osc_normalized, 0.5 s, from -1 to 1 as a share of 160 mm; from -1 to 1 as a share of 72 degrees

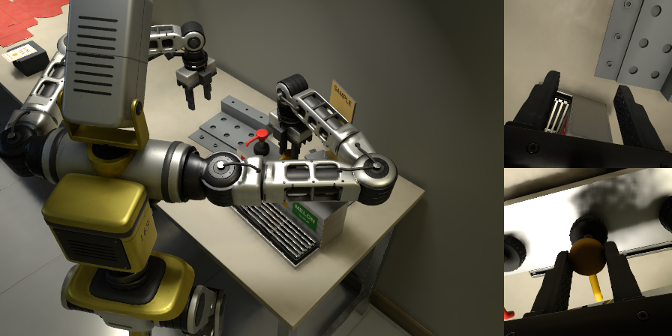R 310 -326 222, 2 -1 -100, -63 -78 0, 32. L 466 -40 240, 0 0 -100, 87 -50 0, 54. Base. Camera -559 -400 1062, 68 14 -72, 19 -98 0

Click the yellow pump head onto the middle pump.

[-0.001, 0.000, 0.085, 0.000, 0.000, 0.000, 0.59, 0.000, 0.000, 0.000, 0.000, 0.000, 0.000, 0.01, 0.000, 0.000, 0.000]
